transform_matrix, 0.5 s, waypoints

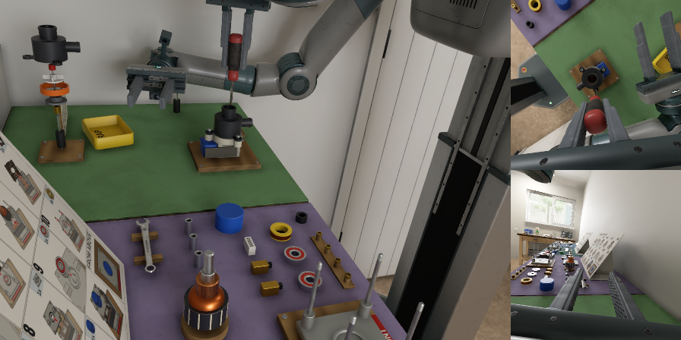R 654 -156 153, 26 97 0, 97 -26 0, 50. L 459 -223 213, 0 0 -100, 90 -44 0, 29. Base. Camera 734 712 484, -31 -82 -48, -95 30 10
right matrix: 0.002 0.967 0.255 0.654 0.000 -0.255 0.967 -0.156 1.000 -0.002 -0.001 0.153; gripper: 0.050
left matrix: 0.438 0.899 0.001 0.459 0.899 -0.438 0.000 -0.223 0.001 0.001 -1.000 0.213; gripper: 0.029
base: 0.000 0.000 0.000

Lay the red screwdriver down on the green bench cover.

right matrix: 0.005 0.965 0.261 0.655 0.002 -0.261 0.965 -0.155 1.000 -0.004 -0.003 0.152
left matrix: 0.550 0.835 0.001 0.475 0.835 -0.550 0.001 -0.207 0.002 0.000 -1.000 0.273; gripper: 0.001
